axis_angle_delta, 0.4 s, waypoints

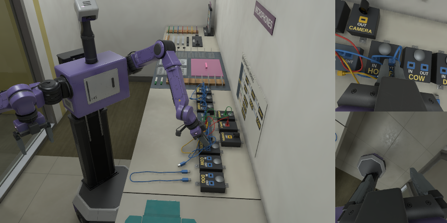R 346 -429 290, 0 0 -100, 0 -100 0, 94. L 632 259 81, 41 37 -83, 68 -74 0, 15. Base. Camera 1266 -613 951, -61 58 -54, 69 72 0

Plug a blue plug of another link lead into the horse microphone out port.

right position: 0.0 0.0 0.1
left position: -0.1 0.0 -0.8; rotation: -0.07 1.00 0.00 2.1; gripper: 0.0
